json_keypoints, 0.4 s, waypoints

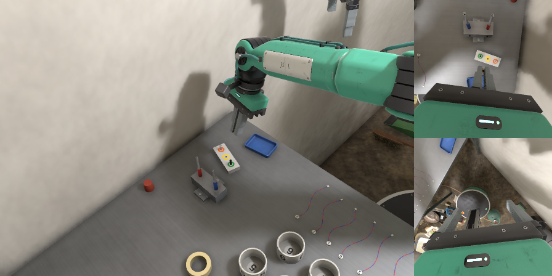R 436 -249 299, 0 0 -100, 0 -100 0, 110. L 719 -90 124, 27 14 -95, 50 -87 1, 5. Camera 764 568 818, 3 -68 -73, -99 7 -11
{"right": {"points": [436.0, -249.1, 419.5, 435.7, -184.0, 299.6, 435.7, -314.0, 299.4]}, "left": {"points": [686.0, -107.2, 238.1, 724.8, -100.8, 124.0, 712.3, -79.1, 123.7]}}

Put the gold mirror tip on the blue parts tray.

{"right": {"points": [435.4, -249.3, 419.1, 435.3, -184.3, 299.1, 435.4, -314.3, 299.1]}, "left": {"points": [623.3, -141.2, 195.4, 659.2, -133.2, 80.7, 649.3, -115.8, 80.6]}}
